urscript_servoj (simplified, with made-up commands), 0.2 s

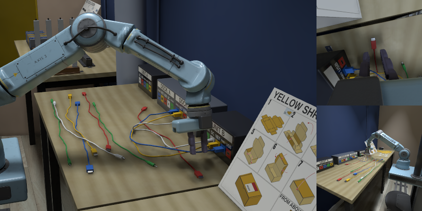R joints 5 53 -33 70 -2 64 38, 649 -288 81, 1 -26 -97, -100 -3 0, 24. Torso joints 407. Base. Camera 127 -1364 608, 32 89 -32, 94 -34 0
servoj([0.0956, 0.9304, -0.5787, 1.2264, -0.0361, 1.1254, 0.6548])
rq_move(171)
set_torso([0.407])
set_base([0.000, 0.000, 0.0000])

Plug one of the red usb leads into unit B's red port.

servoj([0.0945, 0.9456, -0.6012, 1.2187, -0.0282, 1.1463, 0.7101])
